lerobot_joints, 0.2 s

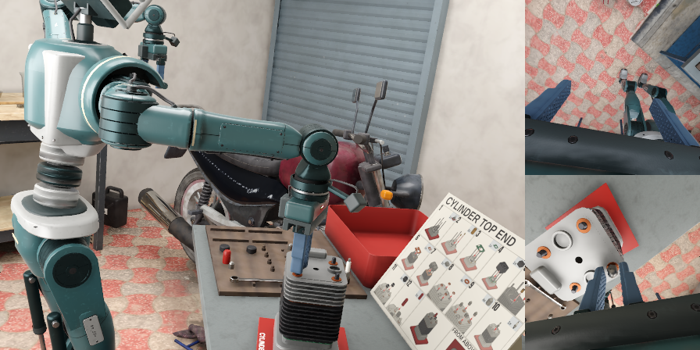R joints 81 115 -84 88 -86 88 -152, 198 -670 206, 0 0 -100, -82 -58 0, 20. L joints -9 120 26 112 123 -92 32, 356 348 372, 0 0 -100, 0 -100 0, 110. Torso joints 489. Base. Camera -396 -1345 592, 57 78 -26, 82 -56 12
{"right_j1.pos": 81.0, "right_j2.pos": 115.1, "right_j3.pos": -84.2, "right_j4.pos": 88.4, "right_j5.pos": -86.0, "right_j6.pos": 87.6, "right_j7.pos": -151.9, "right_grip.pos": 18, "left_j1.pos": -9.3, "left_j2.pos": 119.7, "left_j3.pos": 26.1, "left_j4.pos": 112.5, "left_j5.pos": 122.8, "left_j6.pos": -91.6, "left_j7.pos": 32.3, "left_grip.pos": 100, "t1.pos": 489.3, "forward.pos": 0.0, "left.pos": 0.0, "turn_left.pos": 0.0}

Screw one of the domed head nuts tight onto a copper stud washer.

{"right_j1.pos": 81.0, "right_j2.pos": 115.2, "right_j3.pos": -84.2, "right_j4.pos": 88.5, "right_j5.pos": -86.0, "right_j6.pos": 87.6, "right_j7.pos": -152.2, "right_grip.pos": 18, "left_j1.pos": -9.3, "left_j2.pos": 119.7, "left_j3.pos": 26.1, "left_j4.pos": 112.5, "left_j5.pos": 122.8, "left_j6.pos": -91.5, "left_j7.pos": 32.4, "left_grip.pos": 100, "t1.pos": 489.3, "forward.pos": -0.1, "left.pos": -0.1, "turn_left.pos": 0.0}
